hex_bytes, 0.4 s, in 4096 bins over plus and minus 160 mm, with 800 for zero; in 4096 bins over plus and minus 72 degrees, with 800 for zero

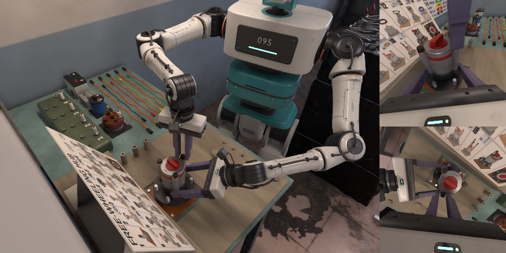R -18 616 531, 0 100 0, -93 0 36, 22. L -28 712 494, -83 50 24, 27 0 96, 95. Base. Camera 1602, 1 68 73, 100 -1 0

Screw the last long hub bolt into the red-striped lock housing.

7FD80880A7FF8007F5F2480080080080080080054A800800800
